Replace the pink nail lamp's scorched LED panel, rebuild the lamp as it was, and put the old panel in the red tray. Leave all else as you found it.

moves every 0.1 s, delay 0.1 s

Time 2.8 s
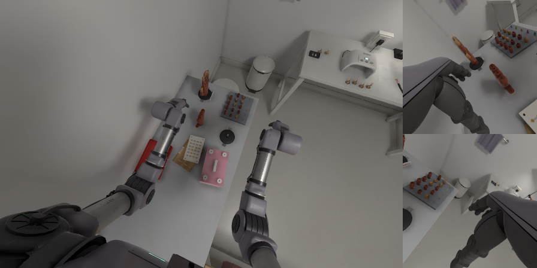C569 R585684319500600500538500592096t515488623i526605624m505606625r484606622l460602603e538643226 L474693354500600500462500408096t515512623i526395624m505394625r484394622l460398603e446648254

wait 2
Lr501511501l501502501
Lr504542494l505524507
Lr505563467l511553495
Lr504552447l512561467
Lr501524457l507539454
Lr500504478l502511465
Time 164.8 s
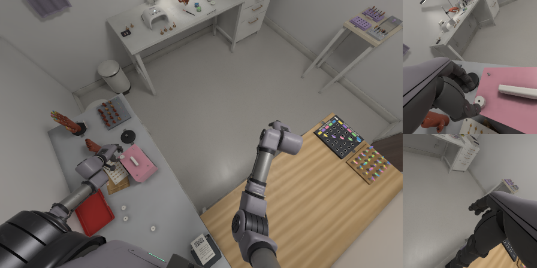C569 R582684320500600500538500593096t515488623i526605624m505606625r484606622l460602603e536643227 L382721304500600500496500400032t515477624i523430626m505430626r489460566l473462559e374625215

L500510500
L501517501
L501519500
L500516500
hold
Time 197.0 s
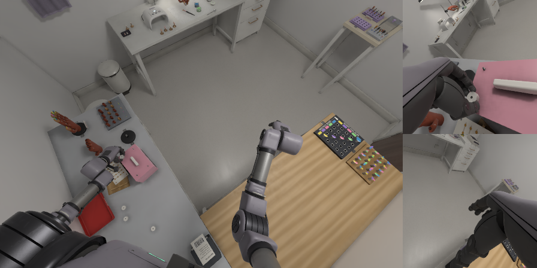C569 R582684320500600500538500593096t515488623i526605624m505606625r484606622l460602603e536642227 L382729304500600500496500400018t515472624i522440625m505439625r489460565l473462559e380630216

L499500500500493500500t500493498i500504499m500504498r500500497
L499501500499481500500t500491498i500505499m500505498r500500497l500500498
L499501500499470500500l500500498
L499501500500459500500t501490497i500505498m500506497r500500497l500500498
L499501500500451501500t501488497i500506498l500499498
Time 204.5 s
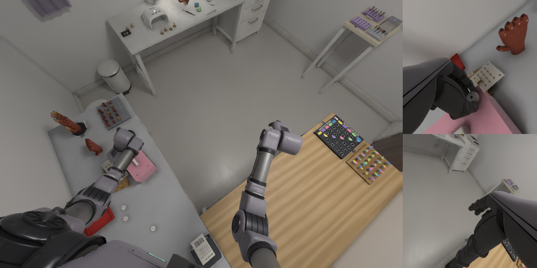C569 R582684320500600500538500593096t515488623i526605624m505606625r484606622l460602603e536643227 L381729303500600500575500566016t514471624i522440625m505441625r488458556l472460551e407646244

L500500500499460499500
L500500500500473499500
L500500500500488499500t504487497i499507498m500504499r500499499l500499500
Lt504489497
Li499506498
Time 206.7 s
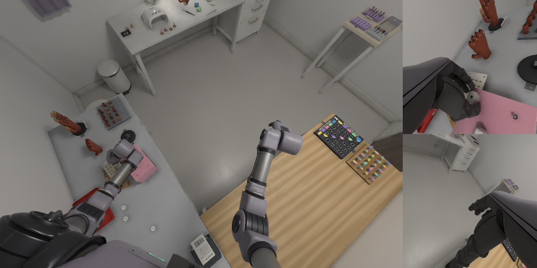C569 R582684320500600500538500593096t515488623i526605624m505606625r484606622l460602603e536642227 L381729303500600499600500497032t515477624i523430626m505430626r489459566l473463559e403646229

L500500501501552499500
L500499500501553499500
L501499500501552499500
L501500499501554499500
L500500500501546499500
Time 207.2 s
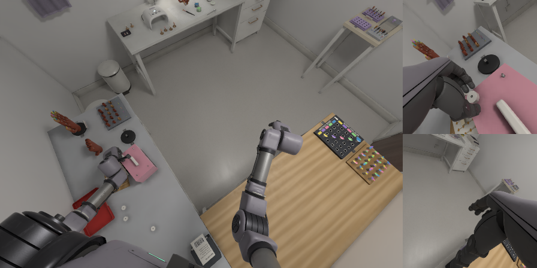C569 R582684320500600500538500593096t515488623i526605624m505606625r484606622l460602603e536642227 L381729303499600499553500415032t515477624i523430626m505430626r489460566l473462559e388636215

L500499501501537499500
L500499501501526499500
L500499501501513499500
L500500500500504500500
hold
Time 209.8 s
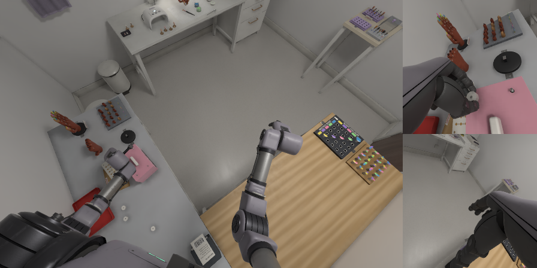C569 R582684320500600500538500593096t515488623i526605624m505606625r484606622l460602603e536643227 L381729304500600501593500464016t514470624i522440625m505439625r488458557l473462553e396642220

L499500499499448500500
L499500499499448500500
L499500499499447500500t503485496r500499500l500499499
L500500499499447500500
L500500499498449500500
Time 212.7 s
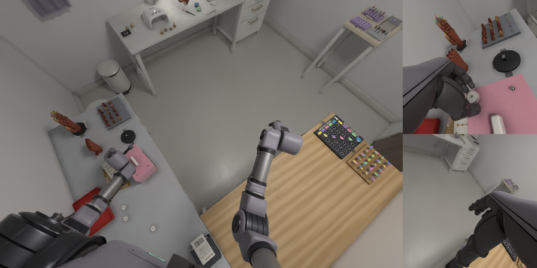C569 R582684320500600500538500593096t515488623i526605624m505606625r484606622l460602603e536642227 L381729303500600499583500444032t515476625i523430626m505430626r489460566l473463559e396642220

L501500500501554499500
L500500500501552499500
L500499500501543499500
L500498501501534499500
L500499501501521499500
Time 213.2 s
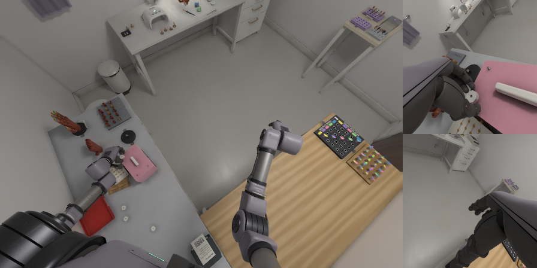C569 R582684320500600500538500593096t515488623i526605624m505606625r484606622l460602603e536642227 L382729303499600500509500400032t515476625i523430626m505430626r489460566l473463559e382632215

hold
L500500500500502500500
hold
hold
Lt500498500i500502500m500501500
Lt500495500i499505500m500505500
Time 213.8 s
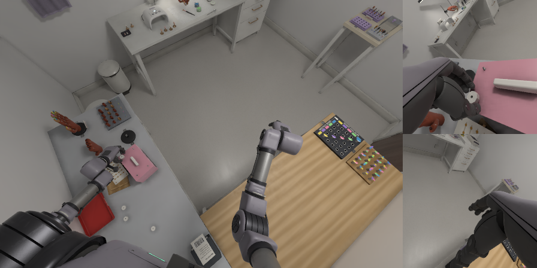C569 R582684320500600500538500593096t515488623i526605624m505606625r484606622l460602603e536642227 L382729303500600500495500400032t515476625i523430626m505430626r489460566l473463559e380630216

Lt500494500i499506500m500506500
Lt500494500i499506500m500506500
Lt500495500i499506500m500506500
Lt500500499i499506500m500506500
Li500502499m500506499
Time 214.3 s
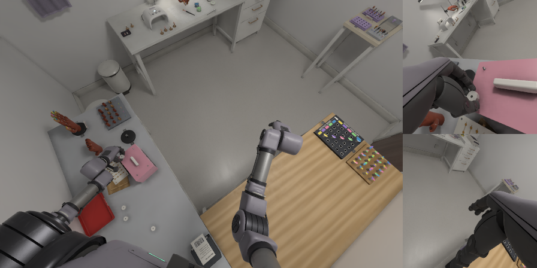C569 R582684320500600500538500593096t515488623i526605624m505606625r484606622l460602603e536642227 L382729303500600500496500400019t515471625i522437626m505438626r489460566l473463559e380630216

Lt500495499i500503499m500501499
Lt501488497i500505498m500502498r500500499l500500499
Lt501484497i499507499m500504498r500500497l500500497
Lt501487497i499507498
L500500501500491500500m500505498r500500497
L499500501499480500500r500500497l500500498
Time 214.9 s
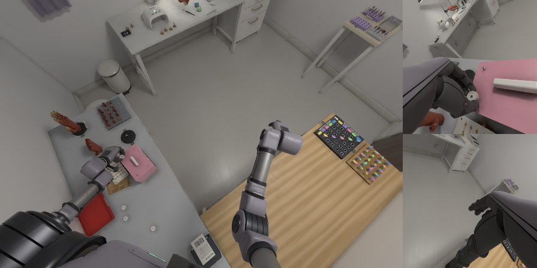C569 R582684320500600500538500593096t515488623i526605624m505606625r484606622l460602603e536642227 L382729303500600500496500400016t515470625i522438626m505439625r489459563l473463557e380630216

L499501500499468500500t501487497l500500498
L499501501500458500500t502487496r500500497l500500498
L499500500501451500500t502486496i499508498m500505498r500499497l500499498
L499500500500448500500t502484495i499508497l500499498
L499500500500446501500t502483495i499509497m500506498r500499498l500499498
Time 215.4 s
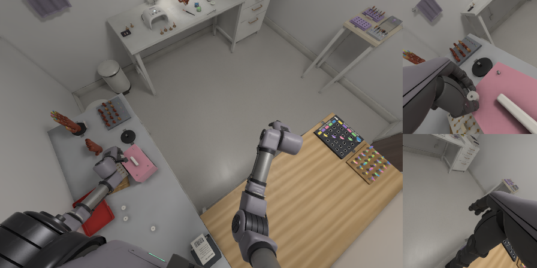C569 R582684320500600500538500593096t515488623i526605624m505606625r484606622l460602603e536642227 L381729304500600500555500416016t515470625i522439626m505440625r488459559l473462554e388636215

L499500500499447501500t502484495r500499498l500499498
L499500500499448500500m500505498
L499500500499447500500
L499501500499448500500
L499500499499448500500
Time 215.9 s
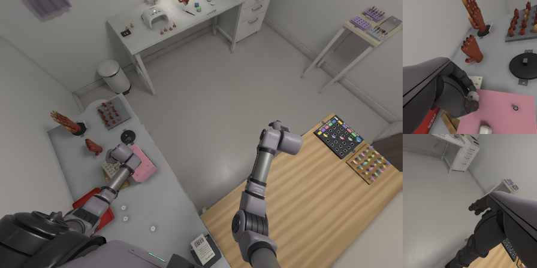C569 R582684320500600500538500593096t515488623i526605624m505606625r484606622l460602603e536643227 L381729304500600501600500500016t514470625i522439625m505440625r488458556l472461551e402646229

L499500499499448500500
L499501499498448500500
L500500499498451500500t504483496r500499499l500499499
L500500499499458499500
L500500499499470499500
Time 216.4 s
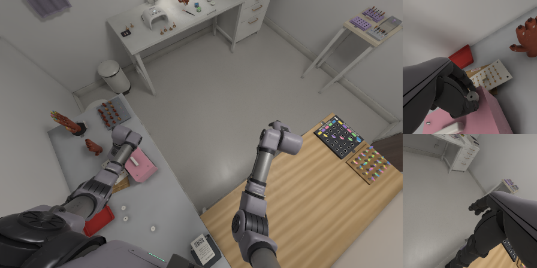C569 R582684320500600500538500593096t515488623i526605624m505606625r484606622l460602603e536643227 L381729303499600500558500581016t514470624i522439625m505440625r488457556l472461551e407644252

L499500499499485499500
hold
hold
hold
L500501500500500500500t501491498i500505499m500503499
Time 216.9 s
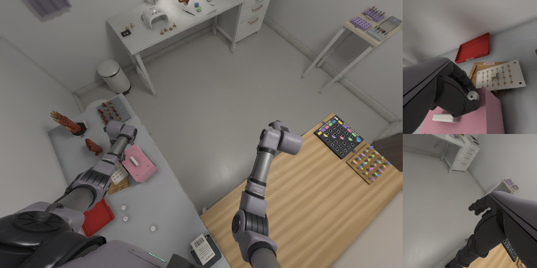C569 R582684320500600500538500593096t515488623i526605624m505606625r484606622l460602603e536643227 L381729303500600499534501594016t516470625i522439626m505440625r488457555l472460550e406642258

Lt500499500i500501500m500501500
Lt500501500i500499500m500499500
hold
Lt500501500i500499500m500499500
L500500500500503500500i500499500m500498500
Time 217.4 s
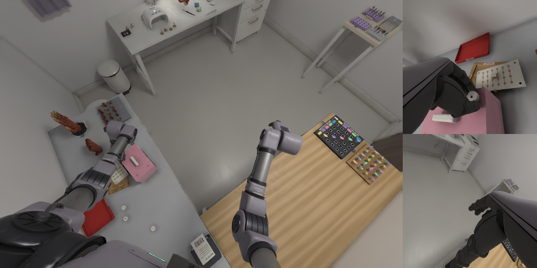C569 R582684320500600500538500593096t515488623i526605624m505606625r484606622l460602603e536642227 L381729303500600499534501594019t515472625i522437626m505439625r488457555l472460550e407642258

L500500500500514500500t500504500i500495500m500495500
L500500499500527500500t500506499i501493499m500490499r500502504l500502504
L500501499500534500500t500505499m500493500r500503506l500501505
L500500500501536500500t500502499r500502507l500500506
L500500501501537500500r500501506l500501505
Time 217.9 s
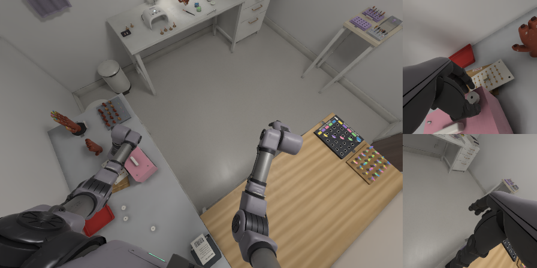C569 R582684320500600500538500593096t515488623i526605624m505606625r484606622l460602603e536642227 L381729303500600499569501573032t515477624i523430625m505430625r489459560l473461554e407644251

L500500500500537500500t500499500r500500505
L500500500500536500500l500501503
L501500500501532500500r500500502
L500500500501519500500l500500501
L500500500501507500500
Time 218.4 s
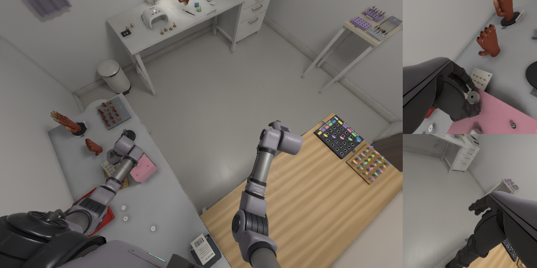C569 R582684320500600500538500593096t515488623i526605624m505606625r484606622l460602603e536642227 L381729303500600499598500519032t515477624i523430625m505430625r489460566l473462559e405646234

hold
hold
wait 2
Lt500496500i500502500m500503500
Lt500495500i500504500m500505500
Lt500495500m500505500
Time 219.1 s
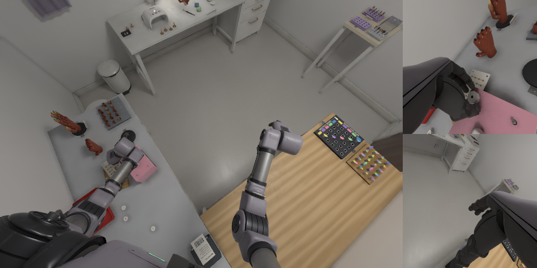C569 R582684320500600500538500593096t515488623i526605624m505606625r484606622l460602603e536642227 L381729303500600500599500517031t515476624i523430625m505430625r489460566l473462560e404646233

Lt500496500i500504500m500505500
Lt500501500i500504500m500505500
Lt500501500m500505500
Li500504500m500505500
Li500504500m500505500
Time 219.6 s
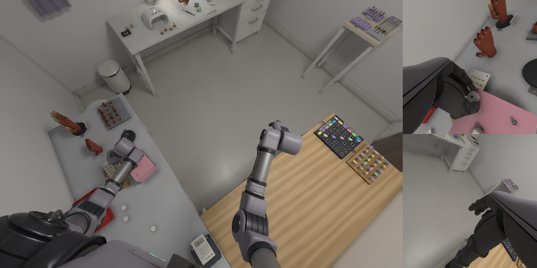C569 R582684320500600500538500593096t515488623i526605624m505606625r484606622l460602603e536642227 L381729303500600500599500517021t515473625i522436625m505438625r489460566l473462560e404646233

Lm500503500
Li500504500m500500499
Lt500493499i500501500m500503499r500500499
Lt501487497i500503499m500505498r500500497l500500498
Lm500506498
Li500504498r500500497l500500497
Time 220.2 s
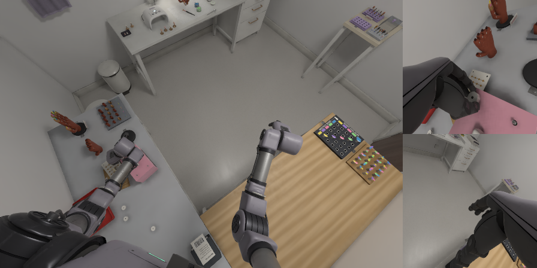C569 R582684320500600500538500593096t515488623i526605624m505606625r484606622l460602603e536642227 L381728303500600500599500517017t515472625i522439625m505441626r489460565l473462559e404646233

L500501500500493500500i500506498m500507497r500500497
L500501500500479500500l500500498
L500500501499469500500r500500497l500500498
L500500501499465500500t501488497r500500497l500500498
L500500500500463500500t501486496i499507498m500507497l500500498
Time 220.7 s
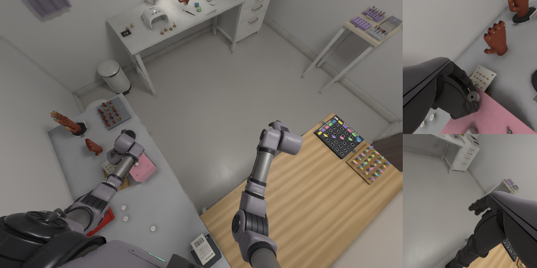C569 R582684320500600500538500593096t515488623i526605624m505606625r484606622l460602603e536642227 L381729303500600500591500541016t515471624i522439625m505442625r489460561l473462556e406646239

L500500500500462500500t501485496m500508497r500499497l500499498
L500500500499464500500l500499498
L500500500499465500500t502485496l500499498
L500500500500472500500r500499499l500499498
L499500500500487500500
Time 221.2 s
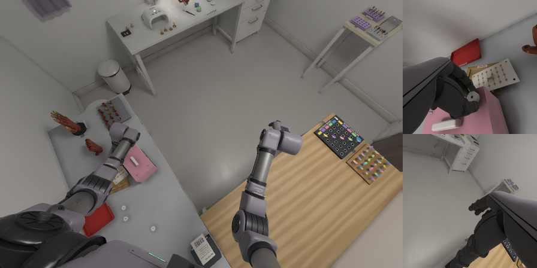C569 R582684320500600500538500593096t515488623i526605624m505606625r484606622l460602603e536643227 L381729303500600499545501589016t514471624i522440625m505442626r488459557l473461552e407643255

hold
hold
hold
L499496500
L500491500
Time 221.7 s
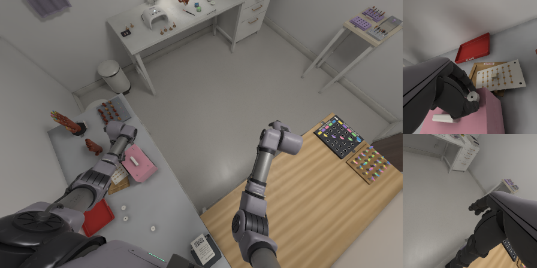C569 R582684320500600500538500593096t515488623i526605624m505606625r484606622l460602603e536642227 L381728303500600499534501594016t515471624i522439625m505442626r488458556l472460551e406642258

L499489500t502487497i499506498r500499500l500499500
L500490500t501489497i500505498m500506497
L500493500
hold
Lm500506498
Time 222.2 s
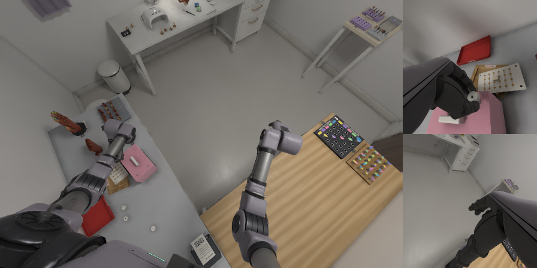C569 R582684320500600500538500593096t515488623i526605624m505606625r484606622l460602603e536642227 L381724303500600500534501594016t515472624i522439625m505442625r488457556l472460551e403642255

hold
L501500501
L505495503
L511491506
L525493514
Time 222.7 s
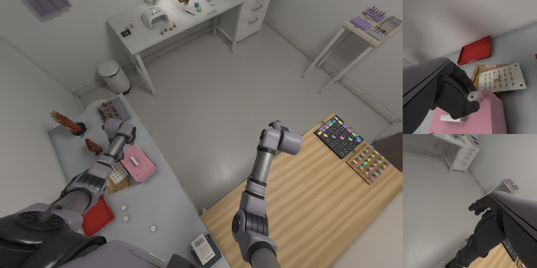C569 R582684320500600500538500593096t515488623i526605624m505606625r484606622l460602603e536643227 L382722304500600500535500594016t515471624i522439625m505442626r488457556l472460551e403642255

L539498522
L551500526
L555500525500503500500
L547500516501516500500
L535501507501531500500
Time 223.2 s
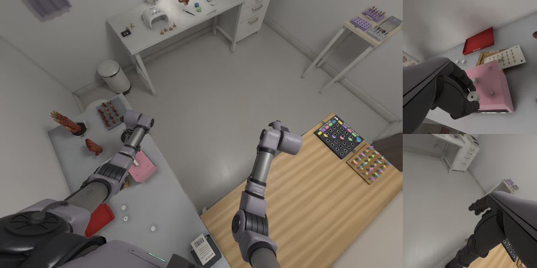C569 R582684320500600500538500593096t515488623i526605624m505606625r484606622l460602603e536643227 L406721316500600500539500592016t515471624i522439625m505442626r488457556l472460551e420643264

L522501498500542500500
L514500495500548500500t501487497i500506499m500507497
L509501491501551500500t501486496i499507498m500508496
L507501488501551500500t501485496
L506500488501551500500
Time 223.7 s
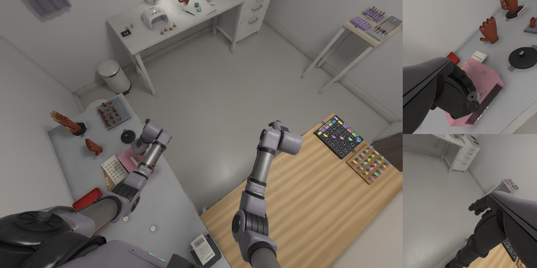C569 R582684320500600500538500593096t515488623i526605624m505606625r484606622l460602603e536642227 L416721314501600500594499534016t515471624i522439625m505442626r488457556l472460551e430650247

L507500488501551500500
L506501488501550500500
L506501488501552500500
L506500488501551500500
L506500487501552499500
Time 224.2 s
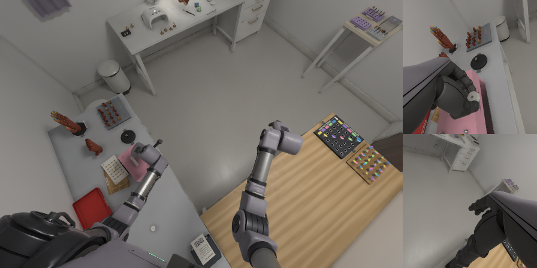C569 R582684320500600500538500593096t515488623i526605624m505606625r484606622l460602603e536642227 L420721308500600499583500444016t515471624i522440625m505442626r488457556l472460551e425651219

L504500484501551499500
L501500480501551499500
L498500476501551499500
L496499474501552499500
L495499474501549499500
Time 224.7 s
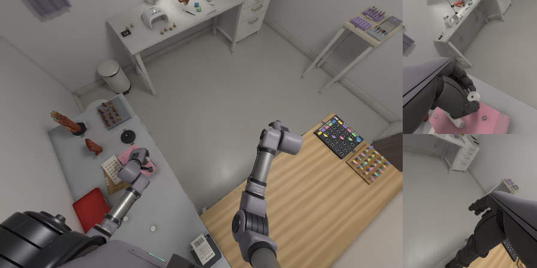C569 R582684320500600500538500593096t515488623i526605624m505606625r484606622l460602603e536642227 L421722298499600500502500400016t515471624i522440625m505442626r488457556l472460551e406642202

L496499476501546498500
L497500477500544499500
L497499477500544499500
L497499476499546499500
L496499474499548499500
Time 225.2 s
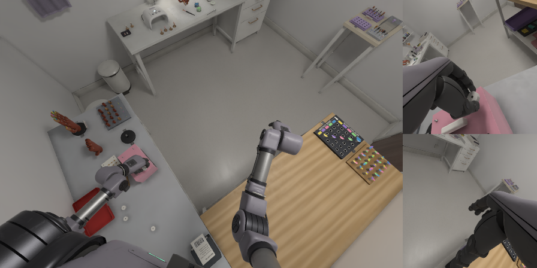C569 R582684320500600500538500593096t515488623i526605624m505606625r484606622l460602603e536642227 L419722285499600502427501432016t515471624i522440625m505442626r488457556l472460551e383629204

L496499472499551499500
L495499469499551499500
L492502465499549499500
L489508461499540499500
L486516455498527500500
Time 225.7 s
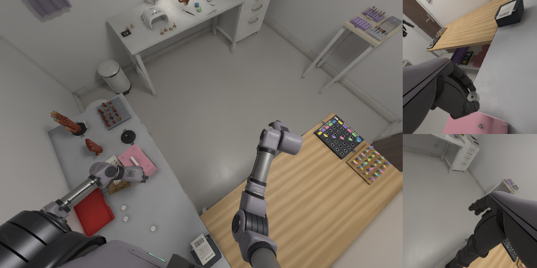C569 R582684320500600500538500593096t515488623i526605624m505606625r484606622l460602603e536643227 L416722269500600503401500514016t515471624i522440625m505442626r488457556l472460551e372623215

L484525448498513500500
L483529446t500487497i500506498m500507497
L481529446t500489497m500506497
L480529445i500505498
L479528444i500505499
